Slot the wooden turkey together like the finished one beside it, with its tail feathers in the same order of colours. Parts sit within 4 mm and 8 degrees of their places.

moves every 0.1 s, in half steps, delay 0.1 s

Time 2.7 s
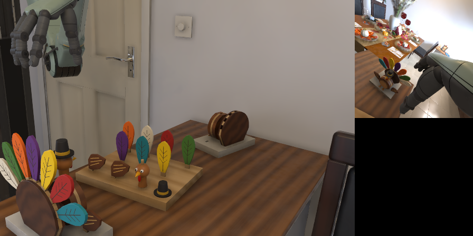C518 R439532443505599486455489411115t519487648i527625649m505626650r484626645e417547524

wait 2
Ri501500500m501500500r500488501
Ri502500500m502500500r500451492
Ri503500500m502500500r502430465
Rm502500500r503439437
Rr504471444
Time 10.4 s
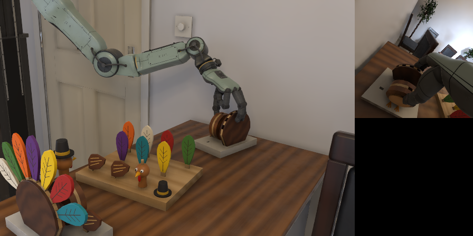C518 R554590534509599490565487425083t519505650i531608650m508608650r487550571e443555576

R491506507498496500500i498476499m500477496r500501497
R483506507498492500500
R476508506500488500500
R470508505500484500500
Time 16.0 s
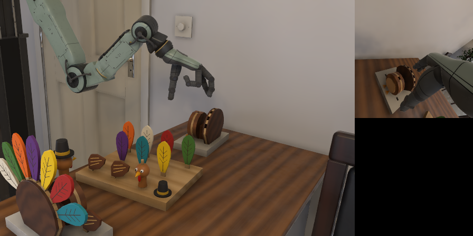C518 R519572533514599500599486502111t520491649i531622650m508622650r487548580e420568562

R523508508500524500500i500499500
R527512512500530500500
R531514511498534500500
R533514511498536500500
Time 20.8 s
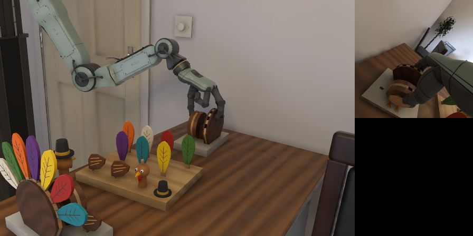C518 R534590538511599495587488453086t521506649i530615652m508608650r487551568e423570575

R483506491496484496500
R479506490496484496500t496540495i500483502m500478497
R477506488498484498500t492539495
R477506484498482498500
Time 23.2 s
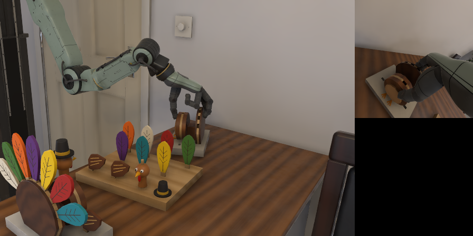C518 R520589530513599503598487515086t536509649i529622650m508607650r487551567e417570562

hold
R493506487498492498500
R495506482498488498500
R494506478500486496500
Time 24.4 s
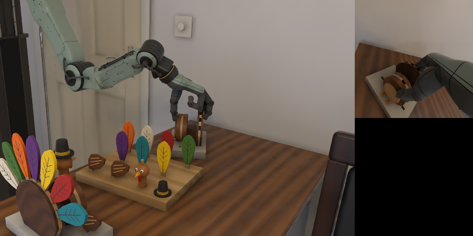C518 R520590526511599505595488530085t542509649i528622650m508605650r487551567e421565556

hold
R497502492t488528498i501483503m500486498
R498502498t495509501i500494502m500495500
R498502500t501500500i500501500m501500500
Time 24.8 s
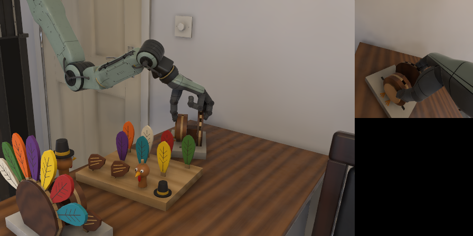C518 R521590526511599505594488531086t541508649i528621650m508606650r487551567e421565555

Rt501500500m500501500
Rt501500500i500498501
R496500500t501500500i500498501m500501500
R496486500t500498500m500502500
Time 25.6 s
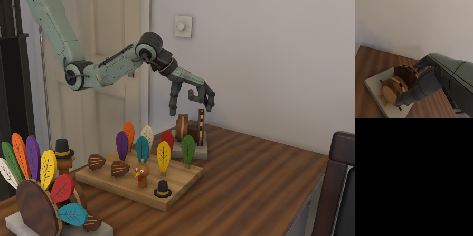C518 R520582526513599504593486533108t532495650i530624650m508620650r487549572e422564555

R502466500t491497499r500500505
R502482500m500498501r500500503
Rt497500500r500500502
R498500500
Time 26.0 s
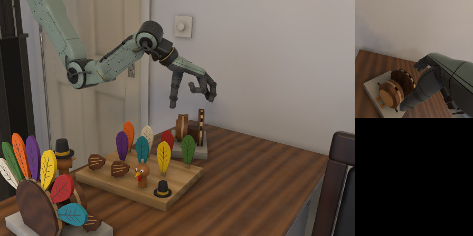C518 R520576526513599504593486533113t521491648i531624650m508622650r487549579e424562553

hold
R500500500500502500500t499503500i500499500
R496500496500506502500t500506500i500495500m500496499
R491500491498510504500t500509500i500492500m500492499
R485500483497518506500t500510500i500493499m500490500
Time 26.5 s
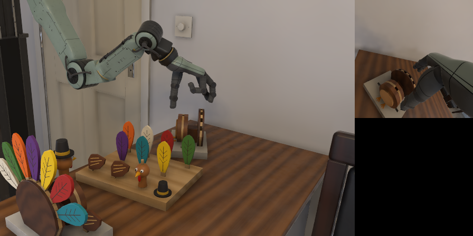C518 R520575526512599504594487531107t520494649i531620651m508621650r487549579e424563553

R480500478495524506500t500510500i500494498m500489500
R474502472495528508500t500511500i500494499m500489500
R471502468495532510500t500511500i500492500m500489500
R469502468493536513500t500511500i500491500m501489500
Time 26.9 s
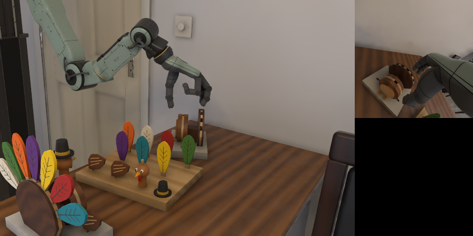C518 R515576520508600499599493515084t520506649i531611650m508608650r487549579e422564554

R469502468493536513500t500510500i500489500m501489500
R469502468493534513500t500509500i500489500m500489500
R469502468493534513500t500509500i500489500m500489500
R469500468493534513500t500508500i500489500m500489500
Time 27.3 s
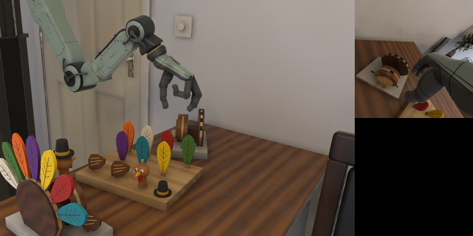C518 R508576513498600494599502488058t520519649i531598650m508594650r487549579e420566556

R469502466493534513500t500509500i500489500m500489500
R469502466493536511500t500509500i500489500m500495500
R467502469493536511500t500503500i500495500m500495500
R467500469493534513500t500504500i500495500
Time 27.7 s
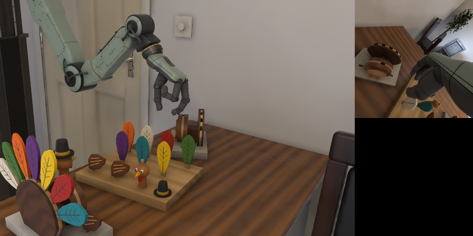C518 R501577505487599492592509461035t520529649i531584650m508581650r487549579e421566557

R469500468493534513500t500503499i500498500
R469502468493534513500t501512497i500494499m500495498r500500498
R469502468493534513500t500502500i500498500m500499500r500500501
R467502467493536513500t500505499i500497499m500497499r500500499
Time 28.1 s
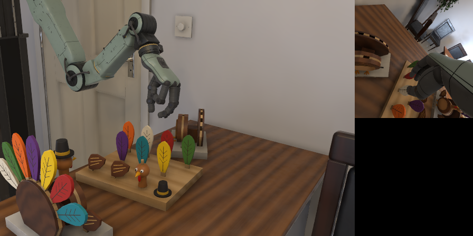C518 R493577498476597492577514437025t520535648i531579650m508578649r487549579e422565557

R467502467493536513500t499495501i500501500m500502501r500500501
R467504469493534513500
R467502469491534511500
R465502467491534511500
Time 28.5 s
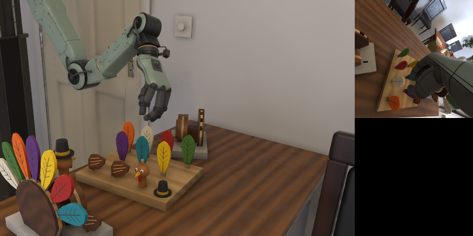C518 R485577491466594495555516418023t520535648i531578649m508578649r487549579e424563556

R465504467493534513500
R465506469493534513500
R465506469493534513500
R463508469493534513500
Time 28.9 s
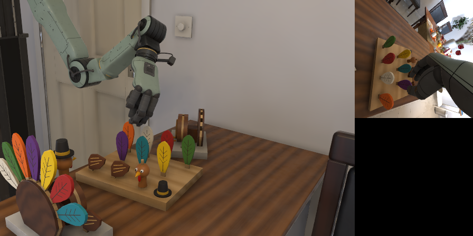C518 R477578483457591500530515406025t519534648i531578649m508578650r487549579e426561553

R463512469493534511500
R463514467493534511500
R463518467493534511500
R465524469491534511500
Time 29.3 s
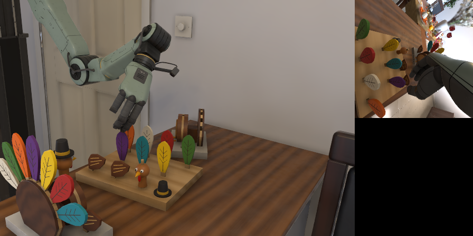C518 R468580476451587508503511401025t519534648i531578649m508578650r487549579e428558549

R467530469491534511500
R469534466491534511500
R469534466491532511500
R474532472493528509500
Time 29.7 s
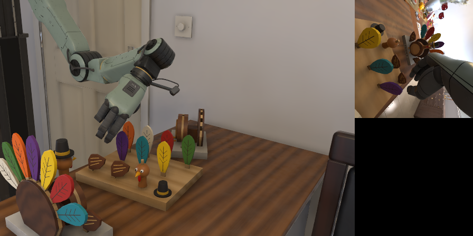C518 R461587469447583517475504403025t519534648i531578649m508578650r487549579e430553543

R478528478495524506500
R483520483494516504500
R489512489496510502500
R496506496
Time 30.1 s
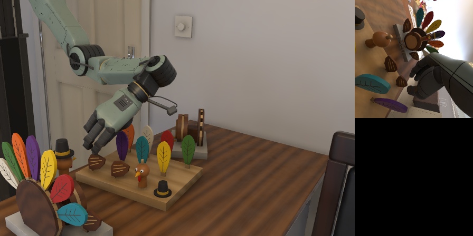C518 R456593464446581523457497410025t519534648i531578649m508578650r487549579e432547538

hold
hold
hold
R496510502t500503500i500498500m500497500
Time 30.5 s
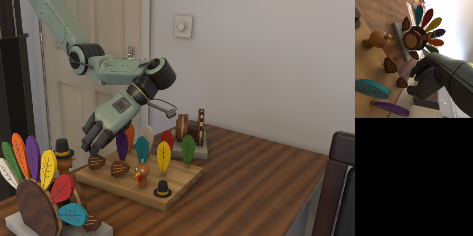C518 R455594464447581523456497410025t519534648i531578649m508578650r487549579e432546537

R494524502t500504500i500497500m500495500
R492534503t500504500i500496500
R492536505t500504500i500496500m500495500
R492530505i500496500m500495500
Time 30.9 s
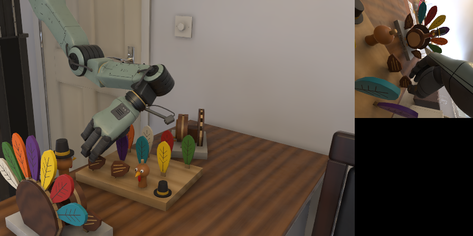C518 R454599464446581523456497410018t519537648i531575650m508574650r487549579e431548537

R494522502t500503500i500496500m500495500
R498512500t500503500i500496500m500495500
Rt500503500i500496500m500495500
Rt500503500i500496500m500495500
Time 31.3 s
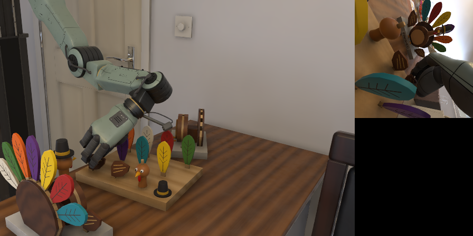C518 R453604465446581523456497410009t520541648i531570650m508568650r487549579e430549538

Rt500504500i500496500m500495500
Rt500499500i500496500m500499500
Ri500496500
Ri500496500
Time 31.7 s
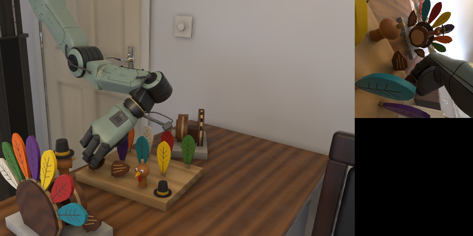C518 R453603465447581523456497410004t520541649i531566650m508564650r487549579e430549538

Rt500508498i499498499m499495498
Rt501516496i499496498m499492497r500500497
Rt502521493i498494496m499490495
Rt502519494i498492497r500500496
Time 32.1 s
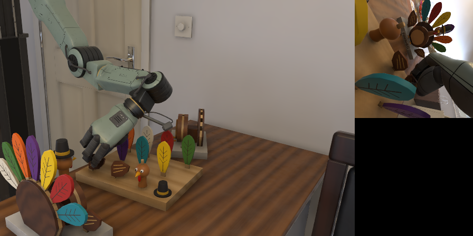C518 R453603465447581523456497410001t520543648i530564650m508563650r487549578e430549538

Rm499490495r500500497
Rr500500497
Rr500500497
Rr500501497
hold
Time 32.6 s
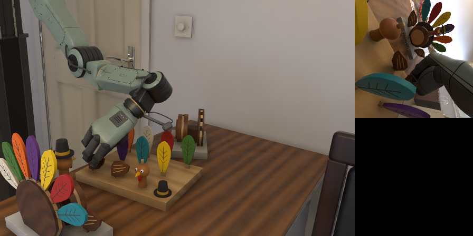C518 R453603465447581523456497410001t520544648i530564650m508563650r487549572e430549538

Rr500501497
R500496500
R500484500t501518494r500501497
R500468500
R502452504500496500500
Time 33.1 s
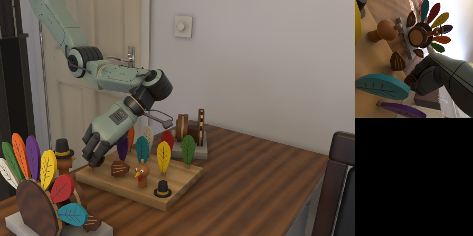C518 R453601465447581523456497410001t520544648i530564650m508563650r487550569e430549538

R507440511500490500500
R514438523500478502500r500501499
R521438534500468502500
R524440542502464504500
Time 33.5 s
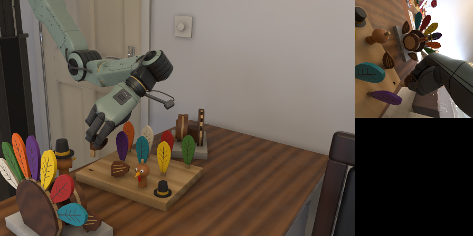C518 R455588468444581516467496406001t519544648i530564650m508563650r487551568e429553542

R526442546502464504500
R528446550502466502500
R532452551502466502500
R538462551502466502500
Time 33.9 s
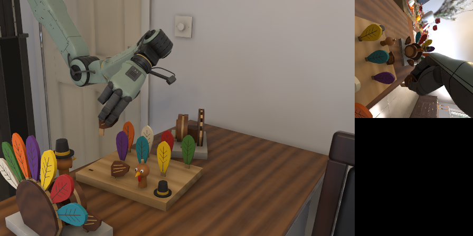C518 R461575478441581501494497400001t519544648i530564650m508563650r487552567e427559551

R542470551502466500500
R548478550502466500500
R553484552502464500500
R555490554502464500500
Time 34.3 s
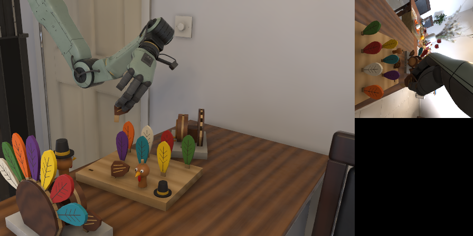C518 R471569488443581486521498402001t519544648i530564650m508563650r487552567e428563560

R553494554502466498500
R547500554502466498500
R541508557502466498500
R537514561502466498500
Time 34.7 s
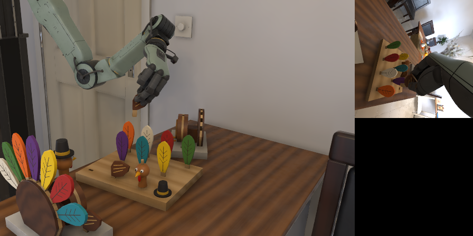C518 R482568500449581472547499412001t519544648i530564650m508563650r487552567e427566567

R535518563502464500500
R534522565504464500500
R530526568504466500500
R528526566504464498500
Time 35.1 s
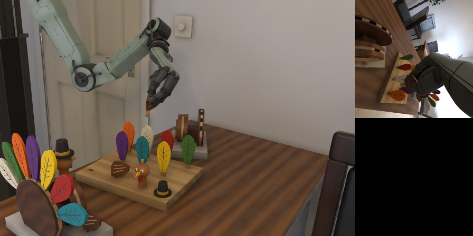C518 R490573514459582460569500428001t519544648i530564650m508563650r487552567e422570575

R528524566504464498500
R526524568504464500500t500517494
R526526568504464500500
R528526566504464498500
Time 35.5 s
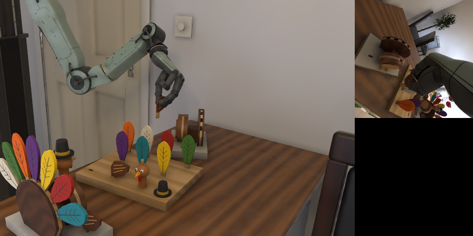C518 R497578529472583452587501450001t519544648i530564650m508563650r487552567e415575581

R531526564504464498500
R535528559502464498500
R539530555502466498500
R544530546504466498500
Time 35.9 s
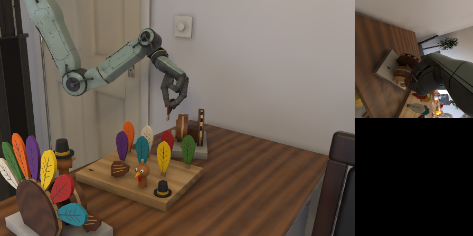C518 R505584543487584447597500476001t519544648i530564650m508563650r487552567e410577585

R547528536502468498500
R540534523502474498500
R531538513502480496500
R516536505
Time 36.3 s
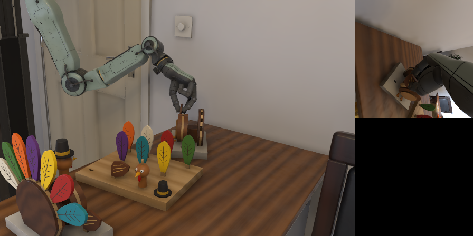C518 R515591551499584447600500498001t519544648i530564650m508563650r487552567e408578586

R504530500
R500518498
R500504498500498500500
hold
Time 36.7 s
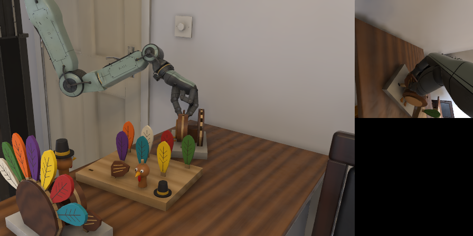C518 R516597551501585447600499501001t519544648i530564650m508563650r487552567e406579586

hold
hold
R500502500500500498500
R500504500500498498500
R498504502500496498500
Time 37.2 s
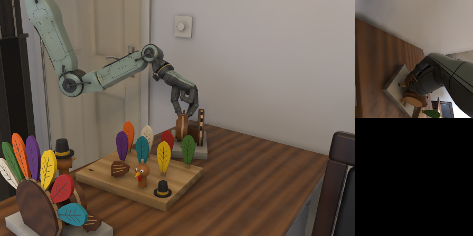C518 R516597551503585447600498502001t519544648i530564650m508563650r487552567e405579586

R498504502
R500506500498498498500
R500508500
R500506500500500500500
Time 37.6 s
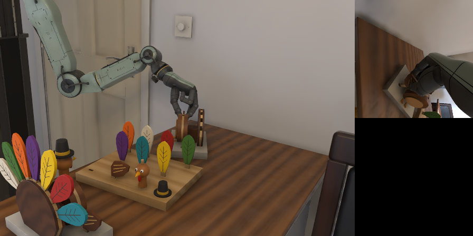C518 R516598551505584446600497504001t519544648i530564650m508563650r487552567e404579586

R500504500
R500504500
R500506500
R500508500
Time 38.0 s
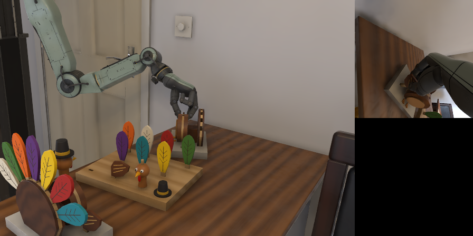C518 R516599551505584446600497504001t519544648i530564650m508563650r487552567e403579586

R500510500
R500512500
R500510498
R500512498
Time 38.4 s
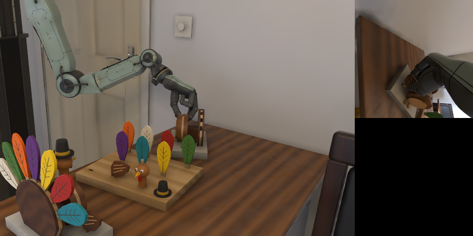C518 R516601551505584446600497504001t519544648i530564650m508563650r487552567e403580586

R500514498
R500514498
R500514498
R498512498
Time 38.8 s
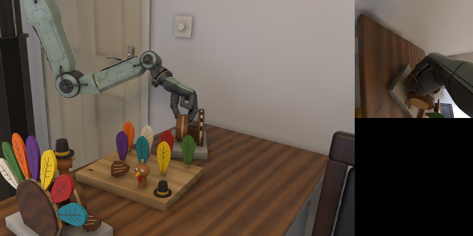C518 R516603551505584446600497504001t519544648i530564650m508563650r487552567e402580586

R498512498
R500512498
R500512498
hold
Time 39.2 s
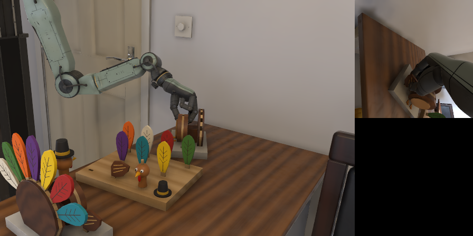C518 R516604551505584446600496504000t519544648i530564650m508563650r487552567e402580587

hold
R498508498t500512496i499494498m500492496
R498506498t500504499i500498499m500497499
R500502498t500499500i500501500m499500500
R500500498m499501500
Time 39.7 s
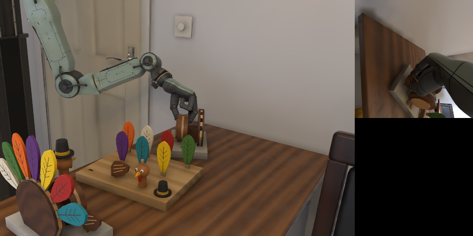C518 R516604551505584446600497504002t518543648i530564650m508563650r487552567e402580587

Ri500501500m500501500
Rt500500499i500501500m500501500
Rt500498500i500503500m500503500
Rt501494500i500508500m500509499r500499503
Rt501494500m500510499r500499506
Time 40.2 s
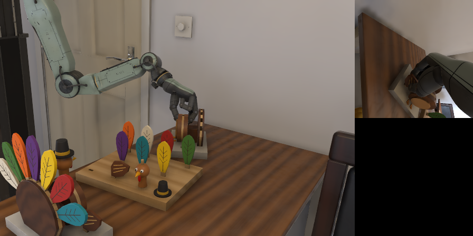C518 R516604551505584446600497504005t518541648i530567650m507565650r487552567e402580586

Rt501496500m501507500r500499506
R500496500t501500500i501502500r500499507
R498484504t500497500i501504500m500504500r500499506
R499468506t500496500i501506500m500505500r500498505
